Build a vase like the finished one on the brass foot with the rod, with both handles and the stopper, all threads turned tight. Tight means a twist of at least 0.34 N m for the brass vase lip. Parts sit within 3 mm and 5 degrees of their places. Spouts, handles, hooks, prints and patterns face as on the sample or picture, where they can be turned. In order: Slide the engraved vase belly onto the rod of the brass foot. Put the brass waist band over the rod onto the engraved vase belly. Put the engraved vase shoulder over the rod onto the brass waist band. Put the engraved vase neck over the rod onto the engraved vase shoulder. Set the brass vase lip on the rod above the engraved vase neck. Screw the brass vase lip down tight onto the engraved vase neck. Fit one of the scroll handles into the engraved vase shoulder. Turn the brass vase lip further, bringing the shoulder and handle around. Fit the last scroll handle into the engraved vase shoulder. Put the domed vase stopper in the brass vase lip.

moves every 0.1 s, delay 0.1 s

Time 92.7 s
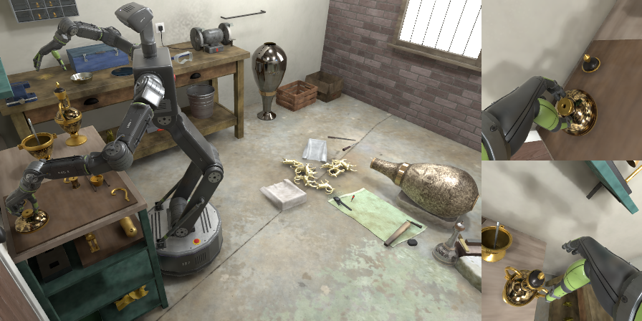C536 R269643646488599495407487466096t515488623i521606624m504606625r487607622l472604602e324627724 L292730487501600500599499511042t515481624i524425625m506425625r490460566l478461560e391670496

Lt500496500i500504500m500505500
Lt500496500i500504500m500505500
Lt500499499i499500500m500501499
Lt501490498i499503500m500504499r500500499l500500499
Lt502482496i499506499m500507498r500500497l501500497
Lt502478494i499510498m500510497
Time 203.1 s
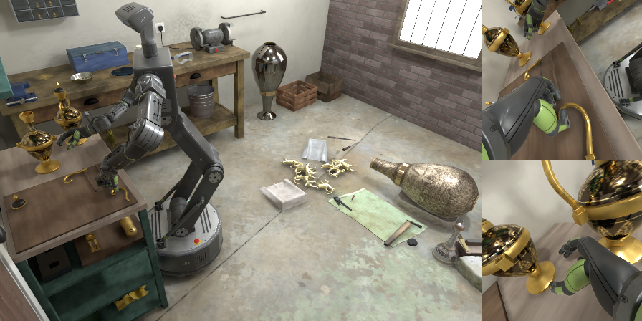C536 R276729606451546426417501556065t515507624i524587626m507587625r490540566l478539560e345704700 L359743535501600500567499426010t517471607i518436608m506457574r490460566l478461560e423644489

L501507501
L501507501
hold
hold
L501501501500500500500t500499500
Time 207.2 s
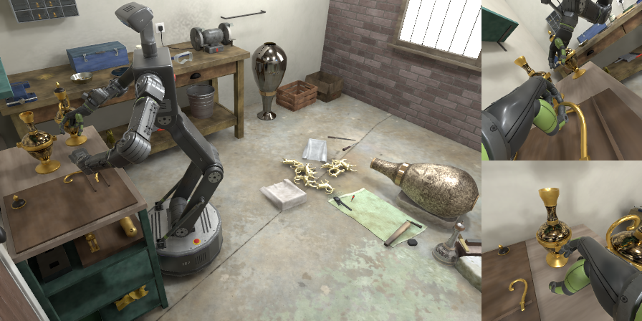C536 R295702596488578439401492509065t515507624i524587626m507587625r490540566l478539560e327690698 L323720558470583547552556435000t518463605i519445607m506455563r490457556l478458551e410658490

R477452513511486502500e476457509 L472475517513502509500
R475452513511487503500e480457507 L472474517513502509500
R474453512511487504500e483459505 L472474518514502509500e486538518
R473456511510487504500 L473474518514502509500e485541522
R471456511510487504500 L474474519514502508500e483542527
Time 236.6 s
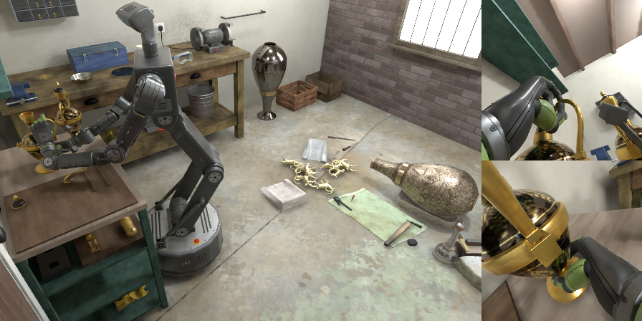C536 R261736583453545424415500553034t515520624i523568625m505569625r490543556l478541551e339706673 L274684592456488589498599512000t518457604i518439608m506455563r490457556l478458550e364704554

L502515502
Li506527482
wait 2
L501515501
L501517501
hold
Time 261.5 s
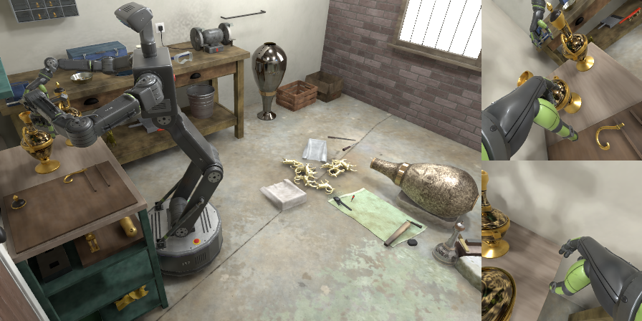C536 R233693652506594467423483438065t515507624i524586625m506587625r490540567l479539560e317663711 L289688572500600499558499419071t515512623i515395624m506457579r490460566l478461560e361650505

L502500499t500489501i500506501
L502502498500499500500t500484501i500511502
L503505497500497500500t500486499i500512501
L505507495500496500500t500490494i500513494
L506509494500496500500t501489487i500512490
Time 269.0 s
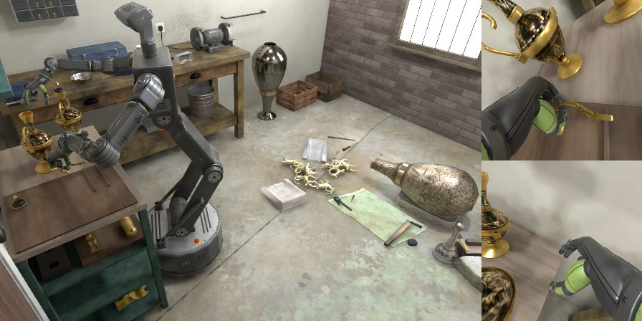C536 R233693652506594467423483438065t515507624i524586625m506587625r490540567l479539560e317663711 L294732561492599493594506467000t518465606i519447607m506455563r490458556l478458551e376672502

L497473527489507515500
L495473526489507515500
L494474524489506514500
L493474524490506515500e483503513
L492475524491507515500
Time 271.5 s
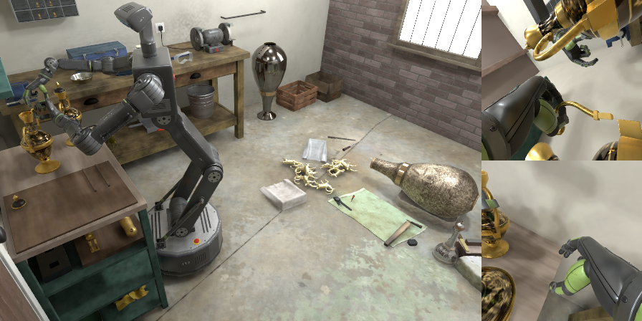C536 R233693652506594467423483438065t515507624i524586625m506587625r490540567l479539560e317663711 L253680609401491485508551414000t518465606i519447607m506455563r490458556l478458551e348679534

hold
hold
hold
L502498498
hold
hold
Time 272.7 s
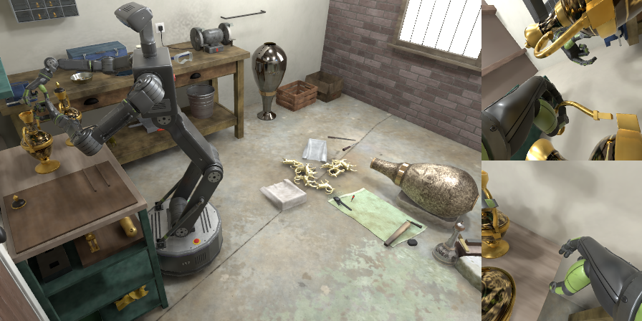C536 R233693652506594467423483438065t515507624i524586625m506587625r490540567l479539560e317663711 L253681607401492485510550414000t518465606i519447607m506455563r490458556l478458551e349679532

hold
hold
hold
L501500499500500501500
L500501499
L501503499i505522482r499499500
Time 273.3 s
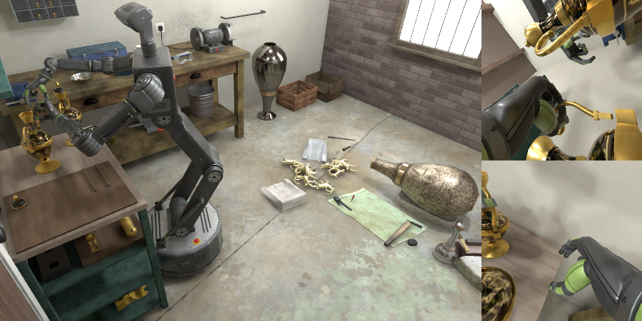C536 R233693652506594467423483438065t515507624i524586625m506587625r490540567l479539560e317663711 L254681606401493484511550414000t518465606i519447607m506455563r490458556l478458551e350679532

L501503500
L502504500
L502504499
L501506499
L501508499
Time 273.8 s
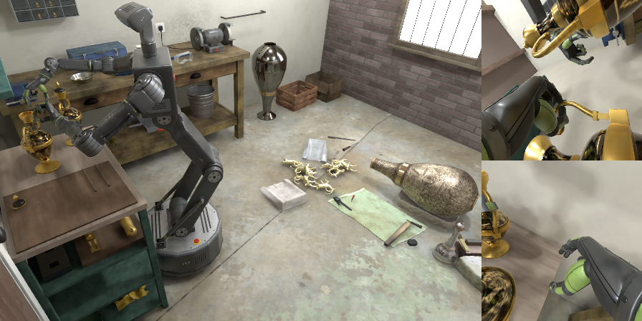C536 R233693652506594467423483438065t515507624i524586625m506587625r490540567l479539560e317663711 L254682607402493484510550414000t517464606i519447607m506455563r490457556l478458551e350680532

hold
Lt503479487i505522481
hold
hold
L502507496
L502509494
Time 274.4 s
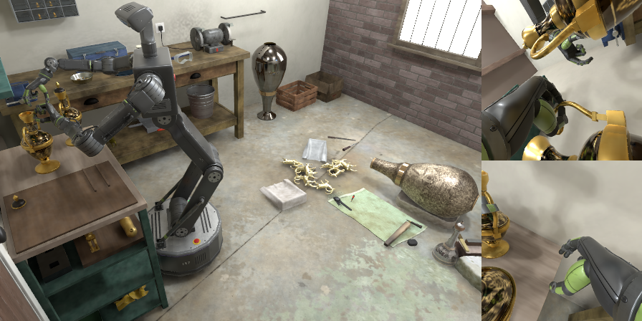C536 R233693652506594467423483438065t515507624i524586625m506587625r490540567l479539560e317663711 L253683607402493484510550414000t516464606i519447608m506455563r490457556l478458551e350680533

L502511494
L502512496
L502514496
L501515496
L501516496t505479486i505522483
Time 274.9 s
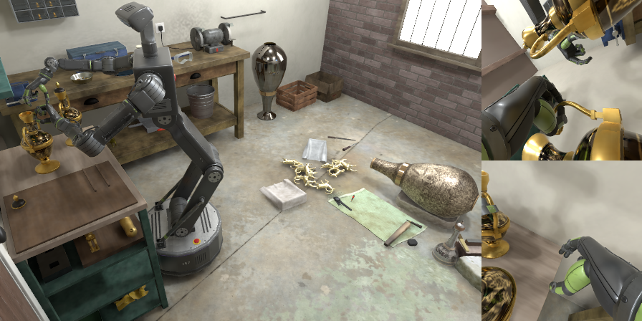C536 R233693652506594467423483438065t515507624i524586625m506587625r490540567l479539560e317663710 L254684606402492484510551414000t515463605i519446608m506455563r490457556l478458551e350681533

L502517496
L502518495
L502518495
L502517495
hold
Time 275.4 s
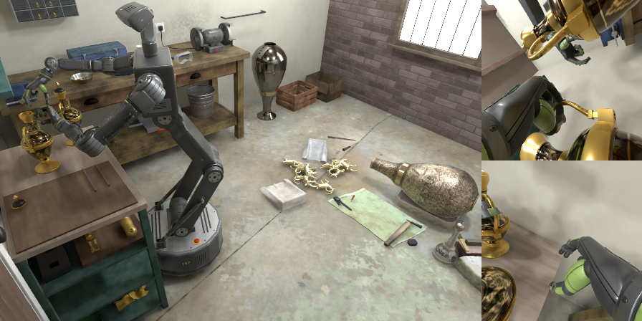C536 R233693652506594467423483438065t515507624i524586625m506587625r490540567l479539560e317663710 L254686606402492484509551415000t513460605i518444609m506455563r490457556l478458551e350681534

Lt507482486i506525480
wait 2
L501510496
L501506498
L501502499
L501499499t505486491i504520486
L502499499t501494497i501507497
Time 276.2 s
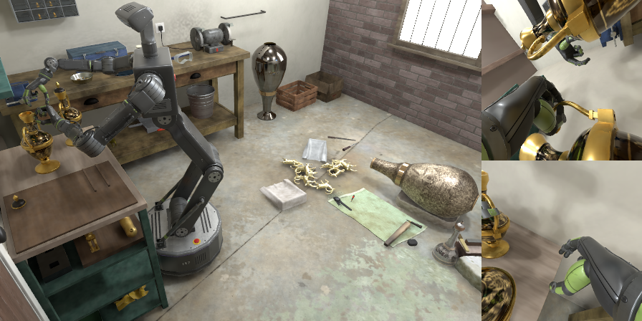C536 R233693652506594467423483438065t515507624i524586625m506587625r490540567l479539560e317663710 L253686606402493484510551414000t514461605i519444609m506455563r490457556l478458551e350681534

Lt499500500i499498501
Lt499502499i499496500
Lt499504500i499495499
Lt501510500i499491498m500501505r500501502l501502502
Lt502511502i499493499m500502507r500502506l501503504
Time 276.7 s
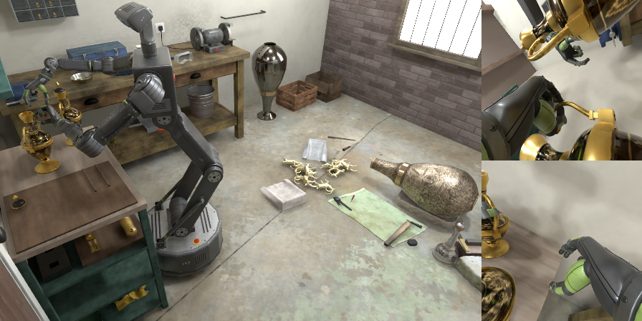C536 R233693652506594467423483438065t515507624i524586625m506587625r490540567l479539560e317663711 L254686607402493484511550414001t514464605i518441609m506455563r490457556l478458551e350681533

Lt504510502i500497500m500502507r500501504l500501504
Lm500500506r500501503l500501503
L502495499503500499500t502503501i500501500m500500505r500500502
L503492499506499497500t500497500l501500502
L503491498509498497500t499495498r500500502l501500502
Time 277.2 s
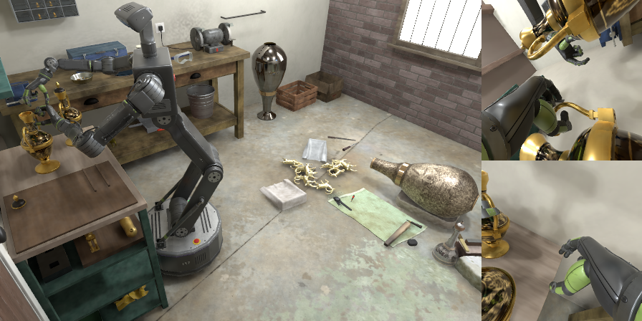C536 R233693652506594467423483438065t515507624i524586625m506587625r490540567l479539560e317663711 L253686606401494484511551415015t518476607i518435608m506457572r490459561l478461556e350681533

L503492497511498499500t499494498r500500502e499502503
L502492496513499501500t498495499r500500502l500500502
L502493495515500503500t497496499r500500502
L502493495516500504500l500500502
L502494495515500503500t496497500
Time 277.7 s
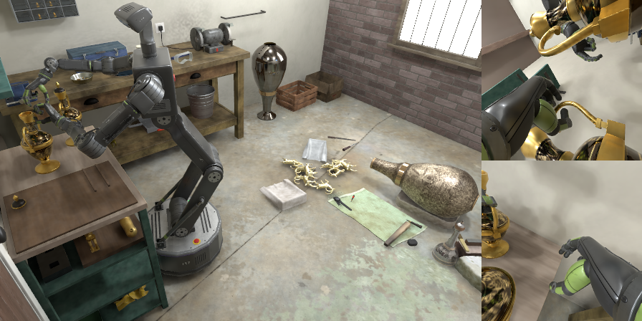C536 R233693652506594467423483438065t515507624i524586625m506587625r490540567l479539560e317663711 L254683605402499481513568428010t520471606i517435608m506457574r490459564l478461558e351684535

L502495497509500502500r500501501
Lt496499500
hold
hold
hold
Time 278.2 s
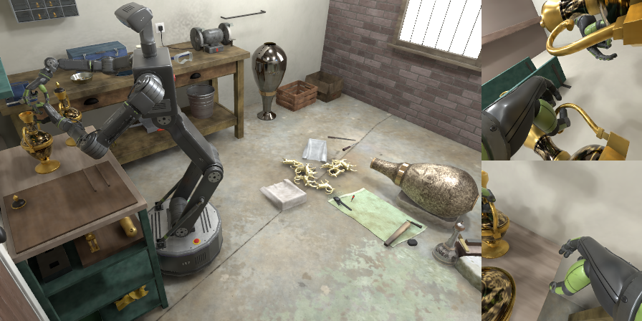C536 R233693652506594467423483438065t515507624i524586625m506587625r490540567l479539560e317663711 L254682604402499481511579439008t518469606i517435608m506457574r490460566l478461560e352686537

L501498496t497500500
L500497493t499500500i501505500
hold
Lt499500500i501505500
Lt499500500i500505500
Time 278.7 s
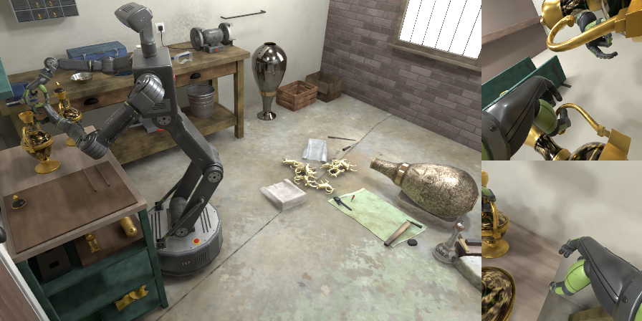C536 R233693652506594467423483438065t515507624i524586625m506587625r490540567l479539560e317663711 L254682603402499481511579439007t519470606i518439608m506457574r490460566l478461560e352686536

Li500505500
Li500505500
Li501505500
Lt498497499i500502498
Lt499489495i502508494m500500498r500499498l501500498
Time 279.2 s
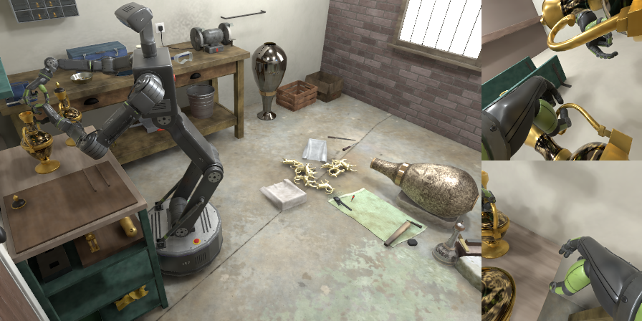C536 R233693652506594467423483438065t515507624i524586625m506587625r490540567l479539560e317663711 L254681603402499481511579439004t519471607i519446608m507457574r490460566l478461560e352686536

L501499498t500481491i503514489m500500497r500500497l501500497
Lt501476486i504518486m500500497r500500497
Lm500500497r500500497l501500497
Lt501477485i504520486m500500497r500500497
L501500499t500481488i503516489m500500497l501499498
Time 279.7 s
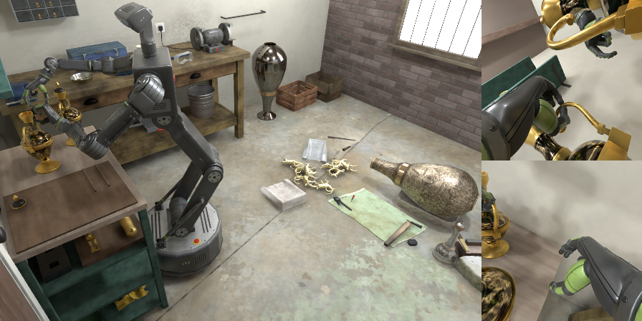C536 R233693652506594467423483438065t515507624i524586625m506587625r490540567l479539560e317663711 L254682602402499481511578439000t520466607i519447607m507457570r490460562l479461556e352686536

L501502499t500486491i503513492m500500497r500500497l500500498
L501504499t499489493i502510494m500500497l500500498
L501505499m500500497r500499497l500500498
L501507499t500486491i503513491m500500497l500499498
L501509499t501484490i504516489r500499498
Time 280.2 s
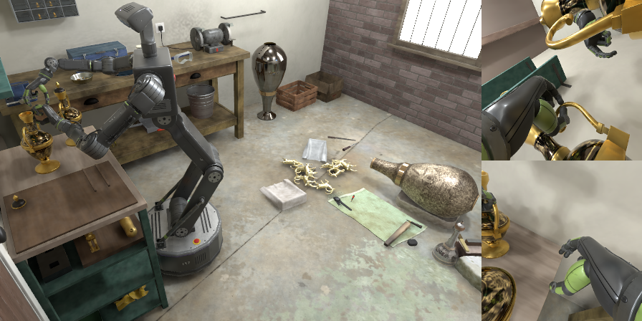C536 R233693652506594467423483438065t515507624i524586625m506587625r490540567l479539560e317663711 L254682602402498481510578439000t519466607i519447608m507457565r490460558l479460553e352686536

L501510498t501482488i504518486m500499498r500499498l500499499
L501511498t502481487i505521484l500499499
L501513499t503480486i506523481m500499499r500499499
L501514499t503479485i506524479r499498499l500499499
L501516499t503479484i506523481
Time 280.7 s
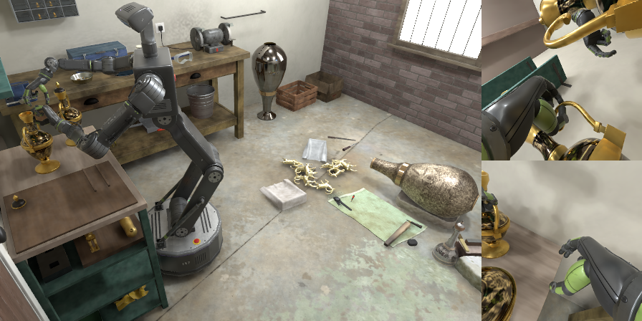C536 R233693652506594467423483438065t515507624i524586625m506587625r490540567l479539560e317663711 L253683602402497481510579439000t518463606i519445609m507455563r490458556l478459551e352686537

L501517498
hold
L502516499
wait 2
L503516500
L503516501
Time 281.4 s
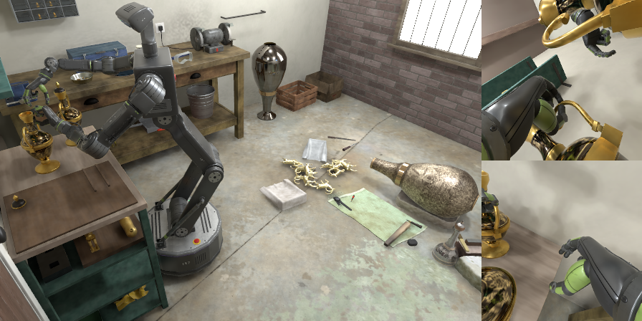C536 R233693652506594467423483438065t515507624i524586625m506587625r490540567l479539560e317663710 L253684602402497481509579440000t517461606i518443609m507455563r490457555l478458551e352686538

L504515502
L504515502
L504515502
L504515502
L503515501
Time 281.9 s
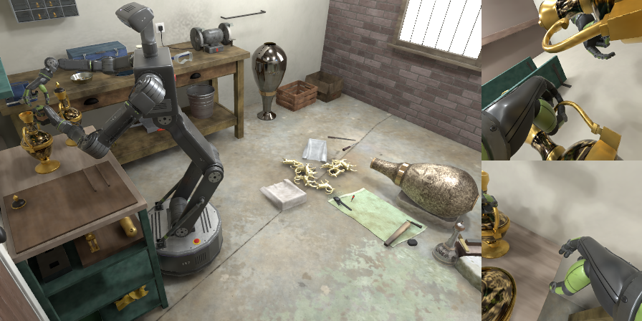C536 R233693652506594467423483438065t515507624i524586625m506587625r490540567l479539560e317663710 L254684603402497481509579440000t516461606i518443609m507455563r490457555l478458551e352687538

hold
hold
L502516498
L502517499
L503519499
L503520499
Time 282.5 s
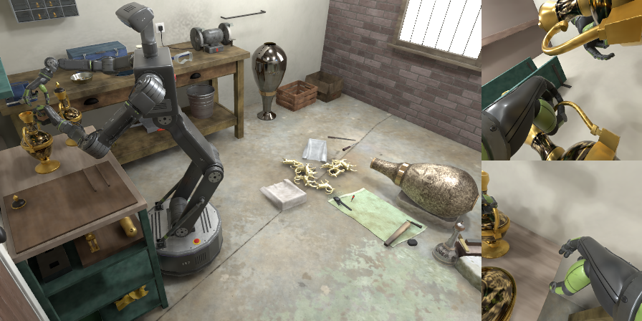C536 R233693652506594467423483438065t515507624i524586625m506587625r490540567l479539560e317663710 L254684604402497481509579440000t516461606i518443609m507455563r490457555l478458551e352687539

L502520498
L502518498
hold
hold
L502516498
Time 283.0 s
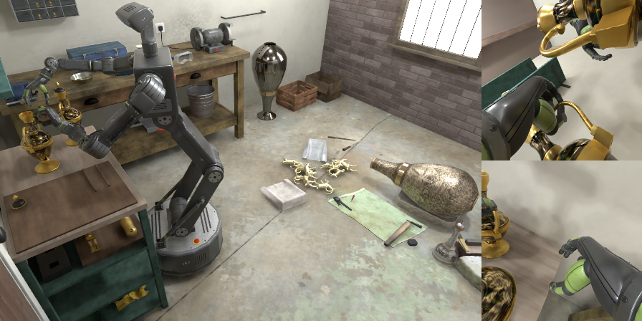C536 R233693652506594467423483438065t515507624i524586625m506587625r490540567l479539560e317663710 L254686604402497481509579440000t516461605i518443609m507455563r490457555l478458551e352688539

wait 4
L502513498
L502509498
L501505498
L501502499t504486489i505521486
L502500499t501494497i501508497
L502499499t499500500i500498501
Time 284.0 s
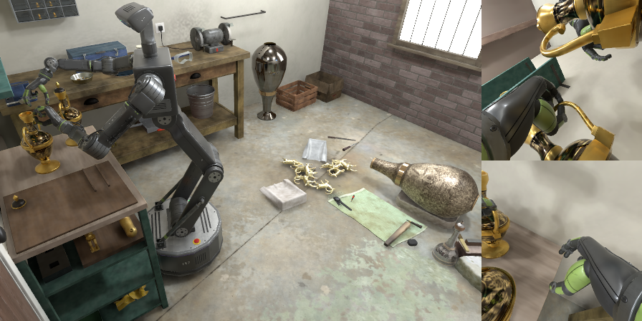C536 R233693652506594467423483438065t515507624i524586625m506587625r490540567l479539560e317663710 L254685604402499481510579439000t516462606i518444609m507455563r490457555l478458551e352688539

Lt499502500i499496501
Lt499504499i499494500
L506499500t501509500i499491499m500501505r500502504l501502504e499497499
L511499501t501510501m500502507l500501503
L513499502t502506501i500497499m500502508r500502507l501502506
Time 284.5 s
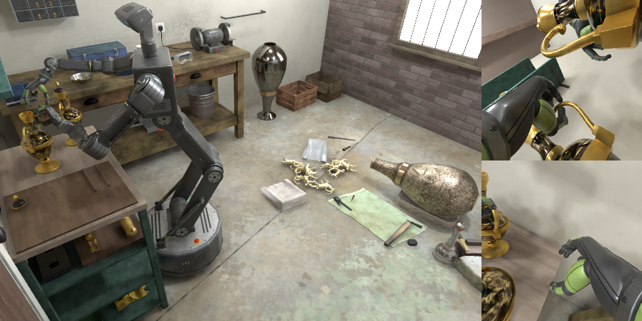C536 R233693652506594467423483438065t515507624i524586625m506587625r490540567l479539560e317663711 L255685604402499481511578439005t516467605i518438609m507456564r490457556l478459551e352687538

L512500502t501500500m500500506r500500504
L508499501m500499504r500500503l500500502
Li500501500m499499503r500500502l500500502
Lt500499500r500500502
L501499499m500500501r500500502l501501503
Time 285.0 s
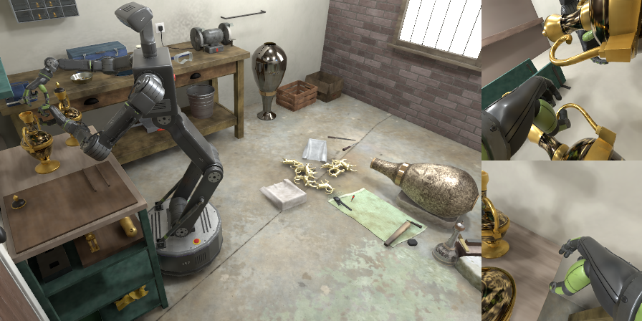C536 R233693652506594467423483438065t515507624i524586625m506587625r490540567l479539560e317663711 L259685605402499481511578439010t517471606i518435608m506457573r490459563l478460557e354688537

L503499499500500499500r500500502l501500501
L511500496500499497500l501500501
L519502492501498494500r500501501
L525503483503497489500
L527505475504496485500
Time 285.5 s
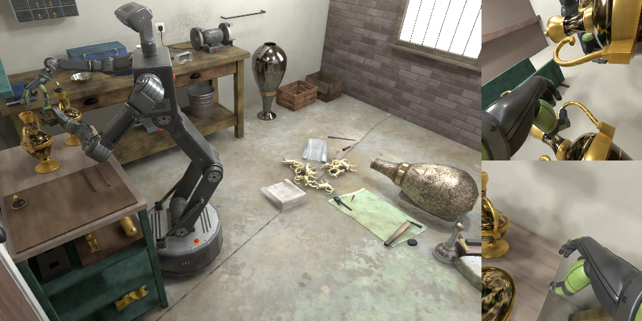C536 R233693652506594467423483438065t515507624i524586625m506587625r490540567l479539560e317663711 L263686604402504480516578439009t517470606i518435608m506457574r490459566l479461559e357689534

L525509469504496483500e521498472
L521511466505495483500e518494473
L515512465505495484500e516492475
L511513464505495483500e516490476
L508514463506495483500e514487477
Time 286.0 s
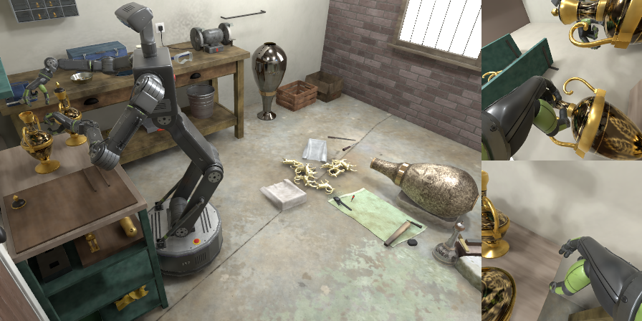C536 R233693652506594467423483438065t515507624i524586625m506587625r490540567l479539560e317663711 L274693587410535474543573448009t517470606i518435608m507457574r490460566l479461559e368688519

L507514463506495484500e513485478
L505514462506495484500e512483479
L503515462506495484500e511482480
L502516462507495484500
L501515462507495484500
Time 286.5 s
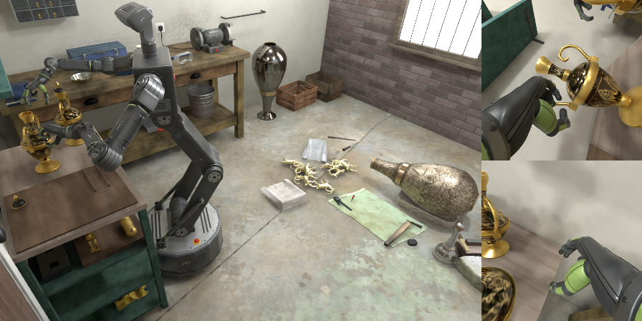C536 R233693652506594467423483438065t515507624i524586625m506587625r490540567l479539560e317663711 L277703567428563472568561460009t517470606i518435608m507457574r490460566l479461559e375680508

L500514461507496483500
L499513463507496485500
L500507477505497491500
hold
hold
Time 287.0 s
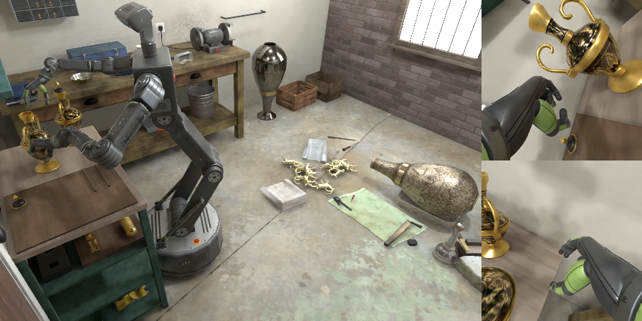C536 R233693652506594467423483438065t515507624i524586625m506587625r490540567l479539560e317663711 L277711549449582476585544471009t517470606i518435608m507457574r490460566l479461559e379671500

hold
hold
hold
L501499501
hold
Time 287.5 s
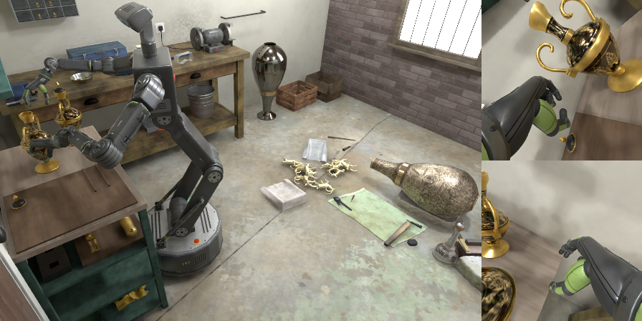C536 R233693652506594467423483438065t515507624i524586625m506587625r490540567l479539560e317663711 L278711549449583476585544471009t517470606i518435608m507457574r490460566l479461559e379671500

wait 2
Lt500501501i500499502m500500501
Lt501507509i499491511m499499512
Lt501522517i501476517m498487534
Lt500531516i502465513m499456547
L501499500t498532508i506471504m501442537
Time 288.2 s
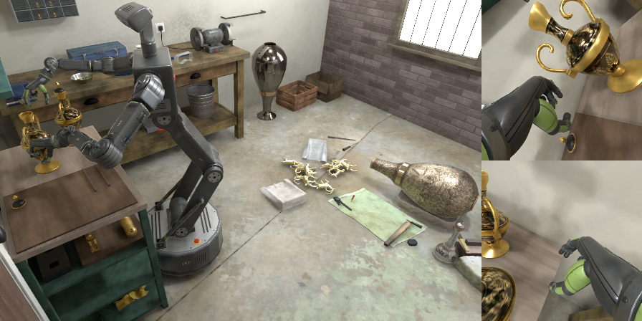C536 R233693652506594467423483438065t515507624i524586625m506587625r490540567l479539560e317663711 L278711550449583476585544471034t518484620i517418623m505452598r490460566l479461559e379671501

Lt498521501i506485499m502457518
Lt498511499i504494499m501475502
Lm500490499
Lt499502499
hold
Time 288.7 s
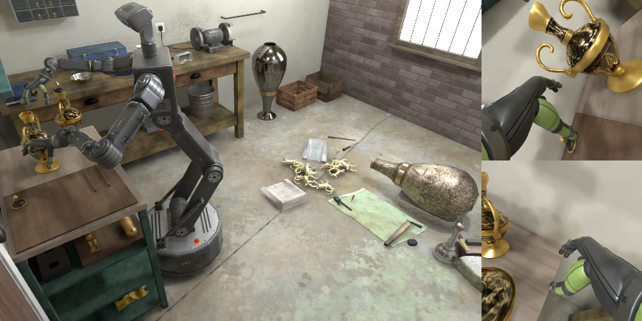C536 R233693652506594467423483438065t515507624i524586625m506587625r490540567l479539560e317663711 L278711550449583476585544471096t516511623i523394624m506395626r490460566l479461559e379671501

Lm500499500
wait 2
L500499496500500498500t500489502i500505501m500506500
L498500492501499497500t500482502i500512501m500512500
L496500488502498496500i500514501m500512500
L496500486503498495500t500488500i500511500m500512500
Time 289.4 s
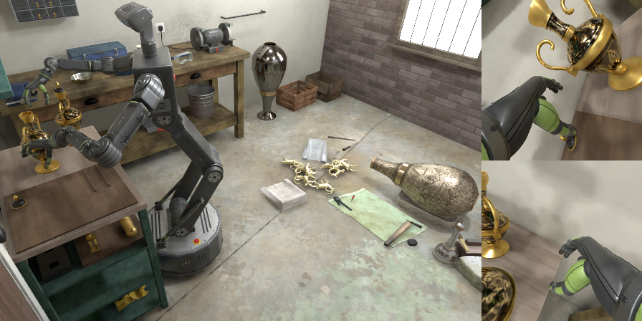C536 R233693652506594467423483438065t515507624i524586625m506587625r490540567l479539560e317663711 L277711547452584476587542473082t515500625i523403626m506402625r490460566l479461560e379670500

L495500483504498493500t500489500i500511500m500512500
L494500481504498493500t500486500i500511500m500512500e495485496
L493500479504498493500t500486500i500511500m500512500
L493500479504498492500i500511500m500512500
L494500479504498492500t500498500i500511500m500511500
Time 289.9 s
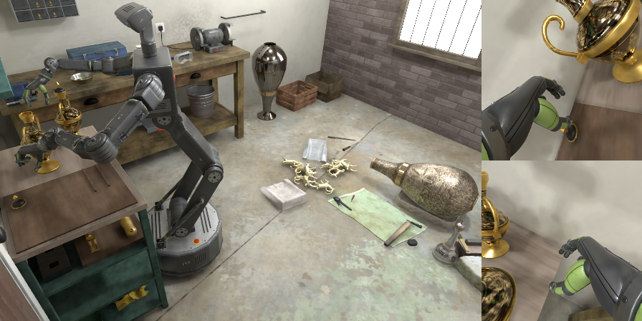C536 R233693652506594467423483438065t515507624i524586625m506587625r490540567l479539560e317663711 L273713538464591480592531478045t515481625i523421626m506421625r490460566l479461559e377664498

L494500480504498493500t500498500i500505500m500505500
L494501480504498493500t500497499i500502499m500502499
L493500480505498493500t501483496i500507498m500507497r500500498l500500498
L494500480505497493500t500495499i500504499m500503499r500500499l500500499
L493500480504497493500t501488497i500508499m500507499r500499498l500500498
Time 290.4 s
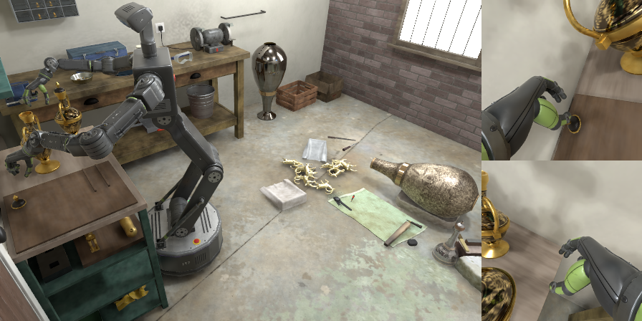C536 R233693652506594467423483438065t515507624i524586625m506587625r490540567l479539560e317663711 L270714527478597487597519484023t516470623i523432624m506432624r490460565l479461559e374658498

L493501480504498493500t499508502i500497501m500497502r500500501l500500501
L494501480505498493500t499508502
L494503480505498493500
L494506482504498493500
L496510486504497493500
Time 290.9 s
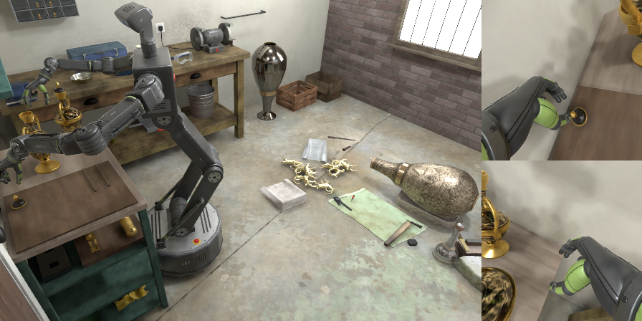C536 R233693652506594467423483438065t515507624i524586625m506587625r490540567l479539560e317663711 L266716516493600494599507489031t515476624i523430625m506430625r490460566l478461559e369656500

L497513490504497494500
L499514494503499496500
L501512498502500498500
L502507500
hold
